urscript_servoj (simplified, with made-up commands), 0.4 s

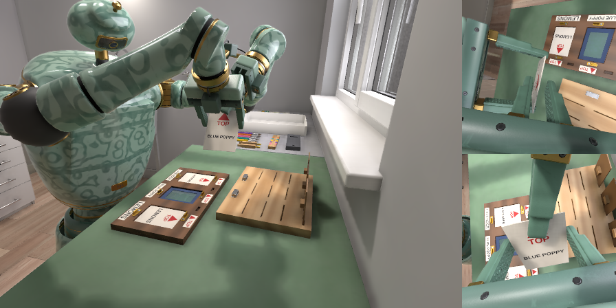R joints 112 12 -63 68 150 -113 -13, 577 30 245, -22 57 -79, 93 37 1, 75. L joints 103 25 -47 83 147 -120 -60, 573 55 264, -11 -65 -75, -30 74 -60, 19. Torso joints 143. Base. Camera 926 -443 377, -53 78 -34, 82 57 2
right: servoj([1.9521, 0.2174, -1.1051, 1.1863, 2.6141, -1.9773, -0.2210])
right: rq_move(81)
left: servoj([1.7926, 0.4307, -0.8217, 1.4507, 2.5695, -2.0883, -1.0528])
left: rq_move(211)
set_torso([0.143])
set_base([0.000, 0.000, 0.0000])

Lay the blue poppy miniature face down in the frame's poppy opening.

right: servoj([1.9338, 0.2721, -1.1351, 1.2804, 2.5677, -1.9316, -0.1391])
right: rq_move(88)
left: servoj([1.7917, 0.5098, -0.8115, 1.4825, 2.4346, -1.9377, -0.8651])
left: rq_move(151)
set_base([0.000, 0.000, -0.0004])
